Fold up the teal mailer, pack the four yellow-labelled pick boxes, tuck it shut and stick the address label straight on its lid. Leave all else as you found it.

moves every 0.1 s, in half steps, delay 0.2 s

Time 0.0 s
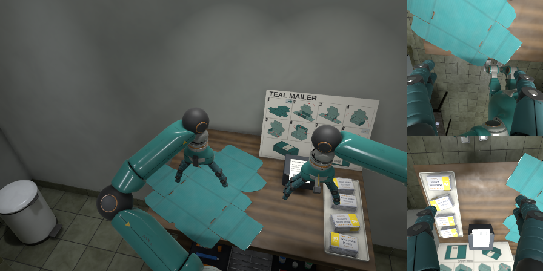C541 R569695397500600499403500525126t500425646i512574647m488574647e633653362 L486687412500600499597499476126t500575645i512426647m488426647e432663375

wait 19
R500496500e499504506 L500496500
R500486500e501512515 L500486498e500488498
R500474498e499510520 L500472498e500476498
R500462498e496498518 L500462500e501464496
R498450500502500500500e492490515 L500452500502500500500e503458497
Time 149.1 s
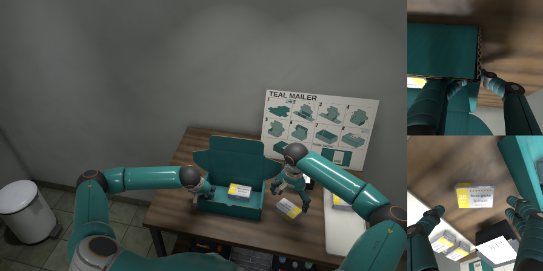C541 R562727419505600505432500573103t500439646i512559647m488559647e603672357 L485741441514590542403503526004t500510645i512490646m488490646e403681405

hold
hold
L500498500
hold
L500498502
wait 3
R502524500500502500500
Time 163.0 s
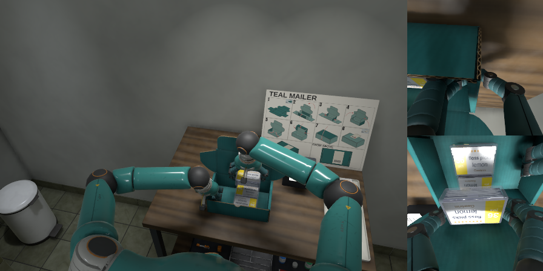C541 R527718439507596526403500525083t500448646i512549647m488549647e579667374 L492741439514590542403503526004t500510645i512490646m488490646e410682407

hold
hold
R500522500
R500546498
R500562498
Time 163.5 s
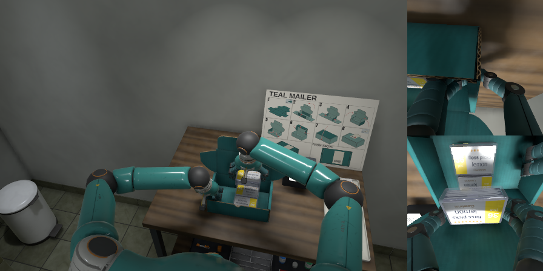C541 R527718439507596527403500524083t500448646i512549647m488549647e579667374 L492741439514590542403503526004t500510645i512490646m488490646e410682407

R500562500e499526498
R500548502
R501532502
R502516509
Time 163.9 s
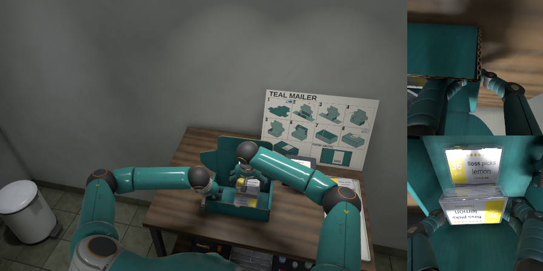C541 R527731439507596526403500524083t500448646i512549647m488549647e579674373 L492741439514590542403503526004t500510645i512490646m488490646e410682407

R503508515t500516500i500486500m500487500
Rt500506500i500495500m500496500
Rt500499500i500501500m500501500
R500500498t500498500i500502500m500502500
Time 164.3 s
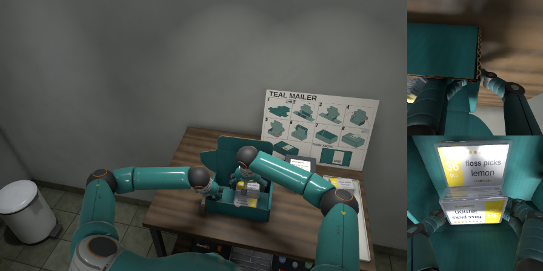C541 R528734441507596527403500524084t500448646i512549647m488549647e578675374 L492741439514590542403503526004t500510645i512490646m488490646e410682407

R501500496t500497500i500503500m500503500
Rt500496500i500504500m500504500
Rt500493500i500508500m500508500
hold
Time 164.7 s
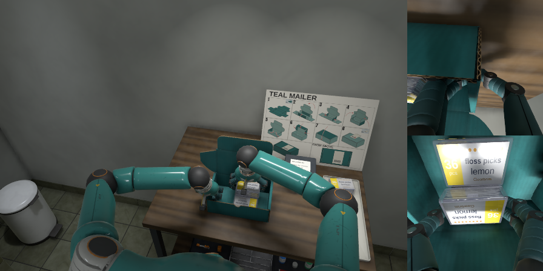C541 R528734441507596527403500524090t500445645i512552647m488552647e578675374 L492741439514590542403503526004t500510645i512490646m488490646e410682407

Rt500497500
hold
R498494500
R499470496
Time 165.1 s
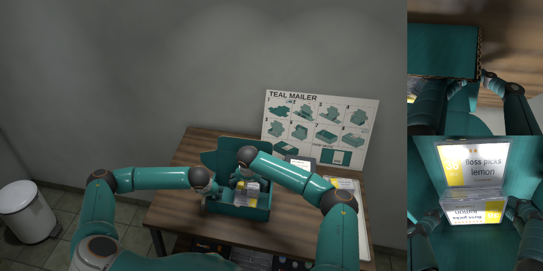C541 R528734441507596527403500524102t500439646i512559647m488559647e578675373 L492741439514590542403503526004t500510645i512490646m488490646e410682407

R498444489
R503430476
R514434464502502499500
R546456459507502497500
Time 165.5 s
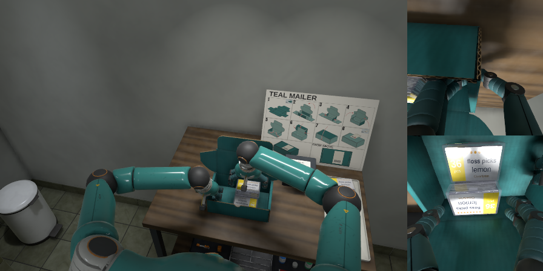C541 R528724438507596527403500524103t500439645i512559647m488559647e580670373 L492741439514590542403503526004t500510645i512490646m488490646e410682407

R579480461511500498500
R595494462511500496500
R597494463511500496500e583488433
R596496469509500498500e575484431
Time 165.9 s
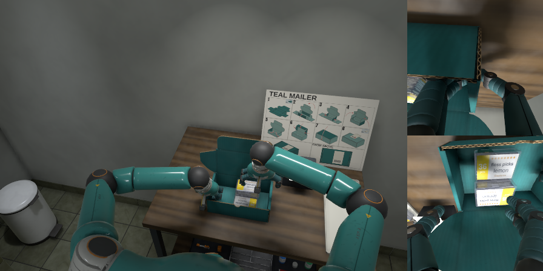C541 R542718430509594534403500525103t500439645i512559647m488559647e596668364 L492741439514590542403503526004t500510645i512490646m488490646e410682407

R596498477507500497500
R598502494504500499500
R601504509 Lt500480490i500518491m500514494
R603506516
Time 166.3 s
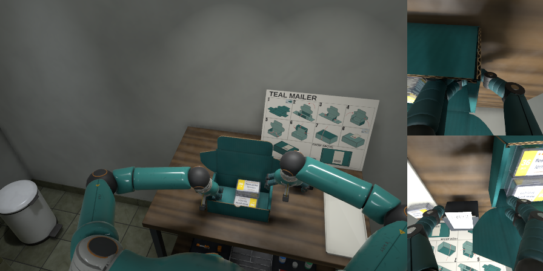C541 R563717425510591539403500525103t500439645i512559647m488559647e610665349 L492741439514590542403503526004t500510645i512490646m488490646e410682407

R601508517
R596508528
R591508542500500498500
R589508551
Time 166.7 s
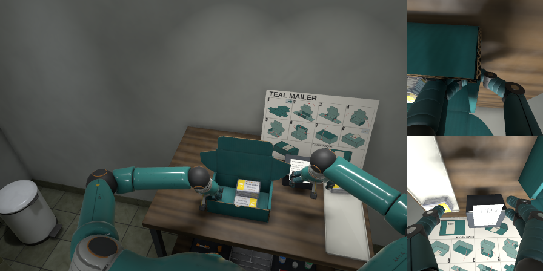C541 R585719430509592539403499525103t500439645i512559647m488559647e616665341 L492741439514590542403503526004t500510645i512490646m488490646e410682407

R584510552
R583510548500498500500
R582516537500494500500
R577534504502482499500
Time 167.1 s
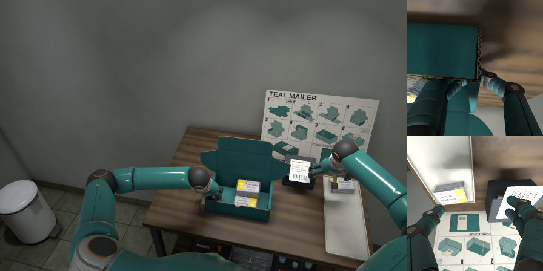C541 R602721440510592539403500524103t500439645i512559647m488559647e614666343 L492741439514590542403503526004t500510645i512490646m488490646e410682407

R568546471502474499500e523512462
R544532471500482498500
hold
R498502500500498500500
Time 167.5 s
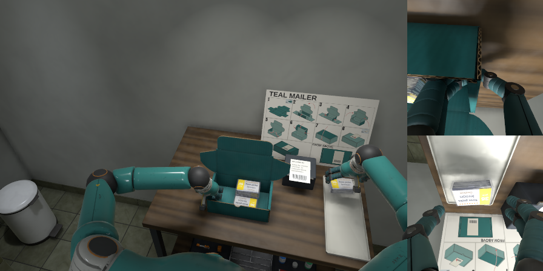C541 R618728439504591540401500512103t500439645i512559647m488559647e615669342 L492741439514590542403503526004t500510645i512490646m488490646e410682407

hold
hold
hold
hold
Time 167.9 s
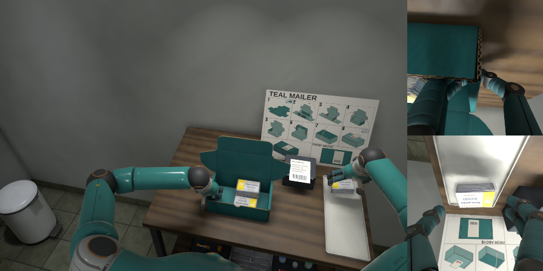C541 R618728439504591540400500510103t500439645i512559647m488559647e616669340 L492741439514590542403503526004t500510645i512490646m488490646e410682407

R499520512
R499540522
R500548527
R503542523
R502538519
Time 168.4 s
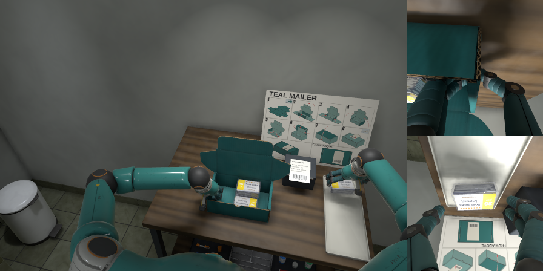C541 R618734442504592540400500510103t500439645i512559647m488559647e613673345 L492741439514590542403503526004t500510645i512490646m488490646e410682407

R501532515
R500518508
hold
R500508500500502498500
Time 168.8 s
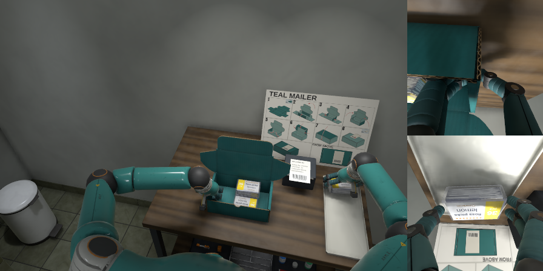C541 R618741446503591541400499510103t500439645i512560646m488559647e609676348 L492740439514590542403503526004t500510645i512490646m488490646e410682407

Rt500505500i500495500m500496500
R500508502t500513500i500487500m500488500
R500508502499500498500i500486501m500488500
Ri500485501m500488500
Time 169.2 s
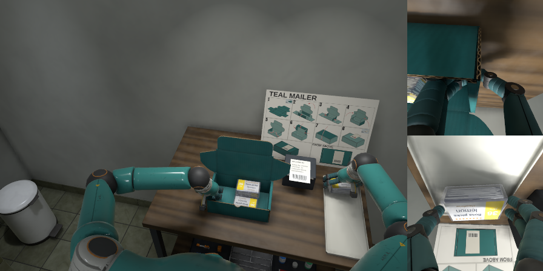C541 R618741446503591541401499510102t500440645i512560646m488559647e610676348 L492741439514590542403503526004t500510645i512490646m488490646e410682407

R504508499t500497500i500495501m500498500
Rt500505501i500490501m500492500
Rt500515501i500489501m500486500
Rt500519500i500488501m500485500
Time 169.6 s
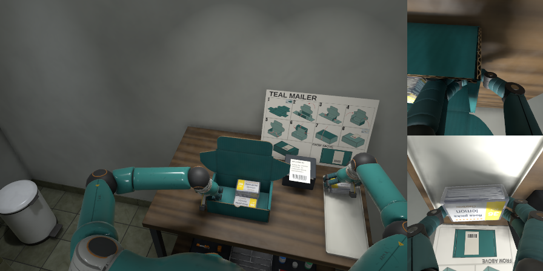C541 R618742446503591541401499510086t500447645i512551646m488551646e609677349 L492741439514590542403503526004t500510645i512490646m488490646e410682407

Rt500522498i500484499m500481499
Rt500522498i500484499
hold
hold
R500502502
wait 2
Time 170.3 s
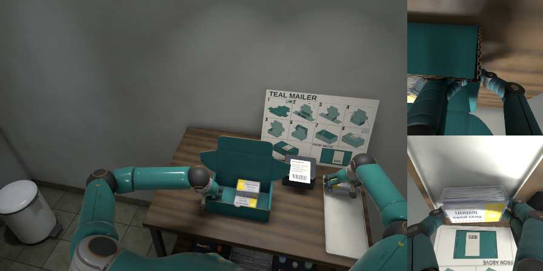C541 R618742446504591540401500510084t500448646i512549647m488549646e609677349 L492741439514590542403503526004t500510645i512490646m488490646e410682407

R500474500
R496446499500502500500
R480428499500510500500
R460428497500518500500
